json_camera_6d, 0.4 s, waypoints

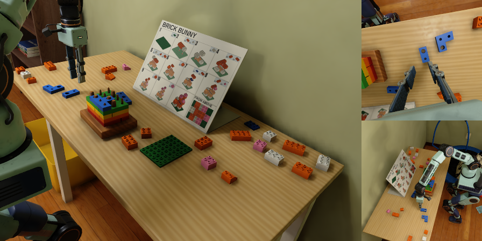R -390 -172 1074, -7 85 52, -75 -39 53, 43. Base. Camera 539, 7 -84 -53
{"arm": {"position": [-0.390, -0.172, 1.074], "rotation": [-0.656, 0.349, -0.669, -0.751, -0.388, 0.535], "gripper": 0.043}, "base": [0.000, 0.000, 0.000]}

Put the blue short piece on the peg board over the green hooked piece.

{"arm": {"position": [-0.399, -0.168, 1.095], "rotation": [-0.653, 0.359, -0.667, -0.754, -0.398, 0.523], "gripper": 0.043}, "base": [0.000, 0.000, 0.000]}
